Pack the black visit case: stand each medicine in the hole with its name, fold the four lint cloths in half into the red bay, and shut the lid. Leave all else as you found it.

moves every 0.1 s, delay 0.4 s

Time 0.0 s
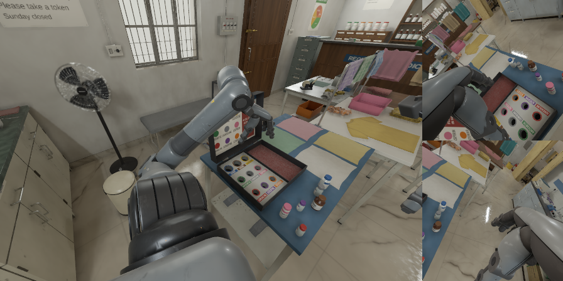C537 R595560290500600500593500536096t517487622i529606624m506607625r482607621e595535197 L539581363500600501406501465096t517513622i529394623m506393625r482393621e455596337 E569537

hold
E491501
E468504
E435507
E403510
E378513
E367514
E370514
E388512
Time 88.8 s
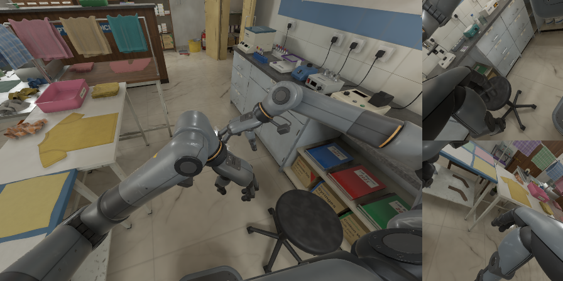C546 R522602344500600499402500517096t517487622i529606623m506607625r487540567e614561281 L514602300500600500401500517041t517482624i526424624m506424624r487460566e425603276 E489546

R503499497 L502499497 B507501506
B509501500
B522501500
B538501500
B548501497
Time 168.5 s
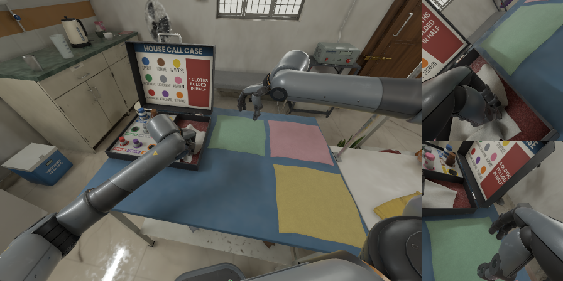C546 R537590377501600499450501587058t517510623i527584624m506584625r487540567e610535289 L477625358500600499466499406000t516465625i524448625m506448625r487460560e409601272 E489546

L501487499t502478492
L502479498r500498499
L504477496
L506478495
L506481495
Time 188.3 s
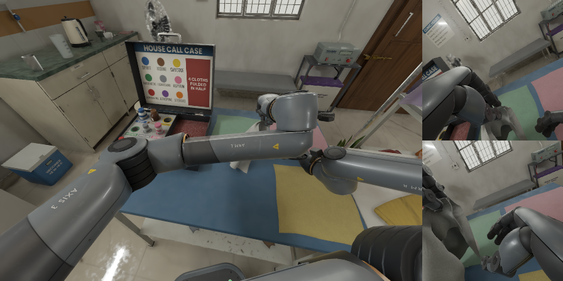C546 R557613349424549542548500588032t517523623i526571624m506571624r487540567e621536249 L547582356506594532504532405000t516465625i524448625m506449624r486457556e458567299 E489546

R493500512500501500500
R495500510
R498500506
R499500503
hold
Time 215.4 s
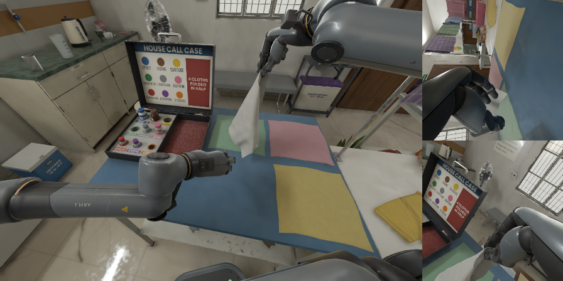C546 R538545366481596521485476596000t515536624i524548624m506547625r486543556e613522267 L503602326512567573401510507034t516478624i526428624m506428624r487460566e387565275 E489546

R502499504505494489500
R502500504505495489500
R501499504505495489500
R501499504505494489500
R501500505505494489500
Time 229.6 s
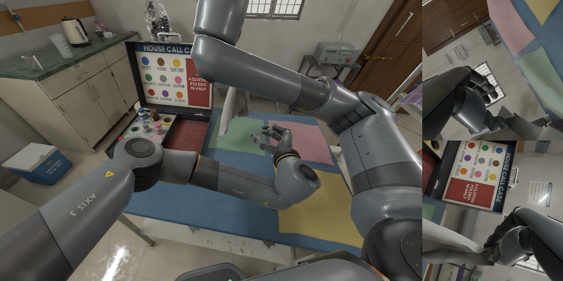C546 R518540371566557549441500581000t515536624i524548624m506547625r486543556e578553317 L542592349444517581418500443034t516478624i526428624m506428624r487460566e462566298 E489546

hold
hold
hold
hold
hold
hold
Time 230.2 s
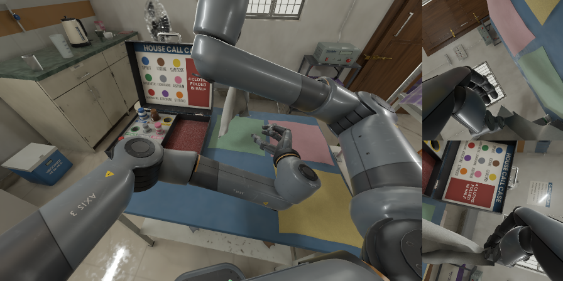C546 R518540371566557549441500581000t515536624i524548624m506547625r486543556e579553317 L542592349444517581418500443034t516478624i526428624m506428624r487460566e462566298 E489546

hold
L500499505501498500500t500496500i500503500m500503500e503495500
L500498511501497501500i500504500m500504500e507492500
L501497516501497501500t500498500i500499500m500501500e508494499
L501496519502496501500t501494499i500501500m500502500r500500499e511495498
L501496520502495502500t500499500i500501500r500500501e511499496
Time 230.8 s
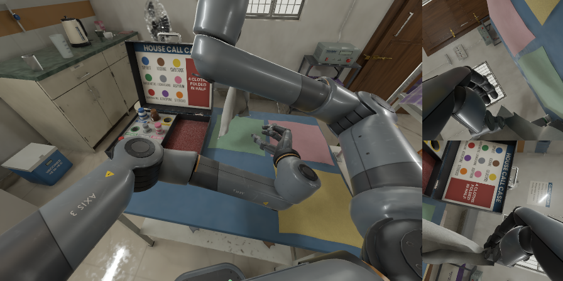C546 R518540371566557549441500581000t515536624i524548624m506547625r486543556e579553317 L542592349443517581418500442034t516478624i526429624m506428624r487460566e462566298 E489546

L501496520502496502500t500497499r500499500e510500496
L499496519502496501500t500493499i500504500m500504499r500499498e509498497
L496496519502496501500t500501500i500501500m500501500r500499500e508496498
L493498518502498501500r500501501e504493501
L490499517501499501500t500505501m500498501e499489503
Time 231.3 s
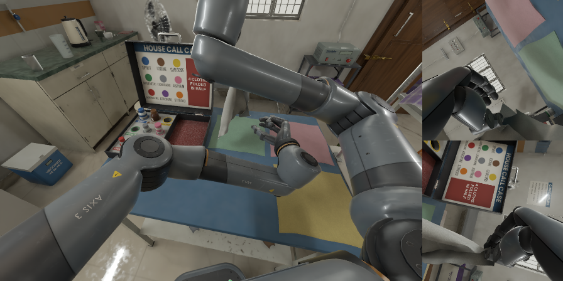C546 R518541371566557549441500581000t515536624i524548624m506547625r486543556e579553317 L542590359436513576423500436025t517473623i525431624m506432624r487460567e467564297 E489546

L491500513500499501500e497490502
L493499508e498492502
Le498497501
hold
L500500500
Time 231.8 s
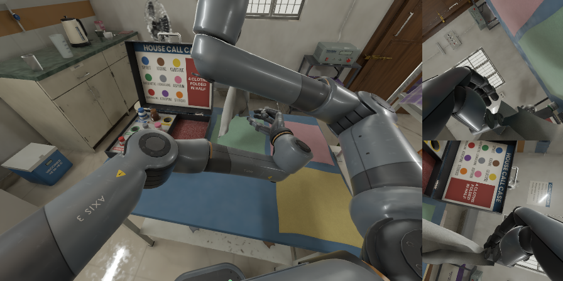C546 R518540371566557549441500581000t515536624i524548624m506547625r486543556e578553317 L539589369432509573427500432024t517473623i525433624m506433625r487460567e470560297 E489546

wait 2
L498500502
L496500505
L494500508
L493500509
L494500507
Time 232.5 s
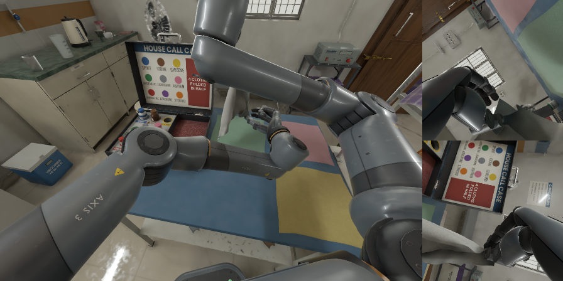C546 R518541371566557549441500581000t515536624i524548624m506547625r486543556e579553317 L538589370432509573427500432025t517474624i525433624m506432625r487460567e470559297 E489546

L496500504
hold
hold
hold
hold
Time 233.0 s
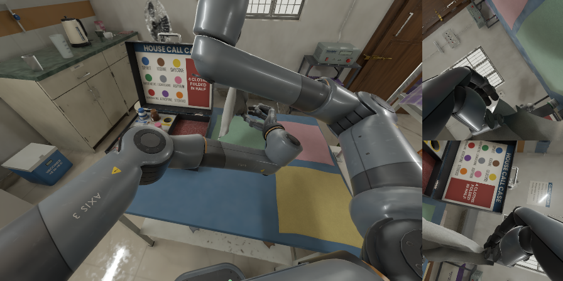C546 R518541371566557549441500581000t515536624i524548624m506547625r486543556e579553317 L535589374432509573427500431025t517474624i525433624m506432625r487460567e468559298 E489546

hold
hold
Lt500494500i500504500m500505500
hold
Li500504500m500506500
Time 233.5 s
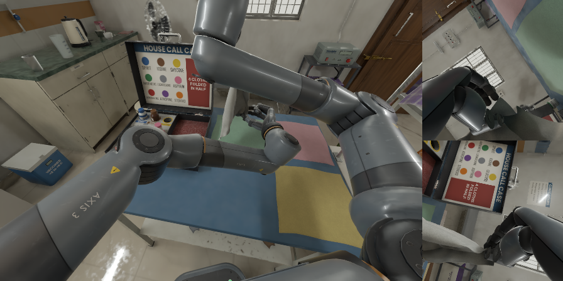C546 R518541371566557549441500581000t515536624i524548624m506547625r486543556e579553317 L535589374432509573427500432025t517474624i525433624m506432625r487460567e467559298 E489546

Lt500495500i500504500m500506500
Lt500496500i500504500m500506500
Lt500496500i500504500m500506500
Lt500495500i500504500m500506500
Lt500495500i500504500m500506500
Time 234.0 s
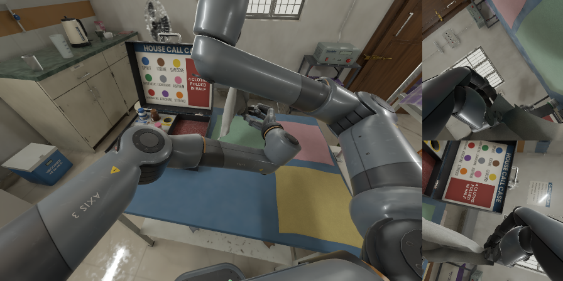C546 R518541371566557549441500581000t515536624i524548624m506547625r486543556e579553317 L535589374432509573427500432015t517469624i525437624m506437625r487460567e467559298 E489546

Lt500495500i500504500m500506499
Lt500495500i500505500m500506499
Lt500495499i500505500
Lt500493499i500505500
Lt500497499i499506499
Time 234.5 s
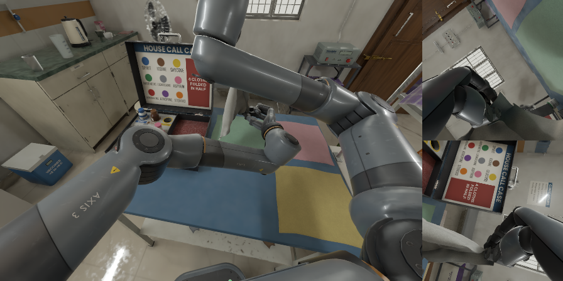C546 R518541371566557549441500581000t515536624i524548624m506547625r486543556e579553317 L535589374432509573427500432001t517462624i524442624m506447625r487460567e467559298 E489546

Lt500494498i500503499
Lt501488496i500506498m500507497r500499498
Lt502481494i499508497m500510495r500500497
Lt502479492i499509496m500511494r500500497
Lr500500497
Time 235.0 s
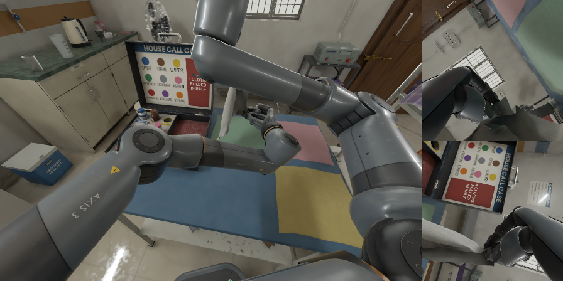C546 R518541371566557549441500581000t515536624i524548624m506547625r486543556e579553317 L535589374432509573427500432000t517461625i524447625m506449626r487460567e467559298 E489546

Lr500500497
Lt502480493r500500497
Lr500500497
Lr500500497
hold
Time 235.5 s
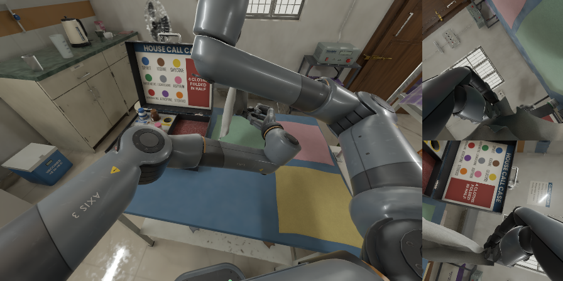C546 R518541371566557549441500581000t515536624i524548624m506547625r486543556e579553317 L535589374432509573427500432000t517460624i524447625m506450626r487460563e467559298 E489546

Lr500499498
hold
hold
Lr500499499
hold
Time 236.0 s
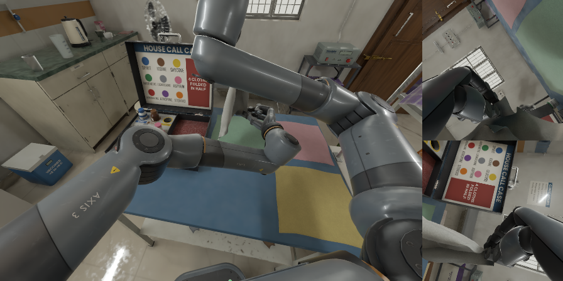C546 R518541371566557549441500581000t515536624i524548624m506547625r486543556e579553317 L535589374432509573427500432000t517460624i524447625m506450626r487460559e467559298 E489546

Lr500499499
Lr500499499
hold
hold
hold
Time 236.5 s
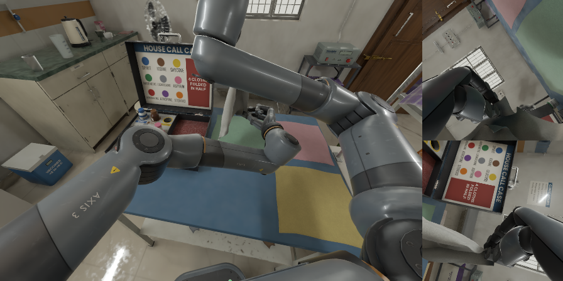C546 R518541371566557549441500581000t515536624i524548624m506547625r486543556e579553317 L535589374432509573427500432000t517460624i524447625m506450626r486457557e467559298 E489546

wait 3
R500500500500501501500
R501500504498501503500 L500499497500503499500
R502500510496502505500 L499497492499506499500
R502500515494503508500 L497495489497509498500e477487508
R501500517493503510500 L497495487496510497500
R502501517493503511500 L497494485496511497500
R502502516493503511500 L497494485496511497500
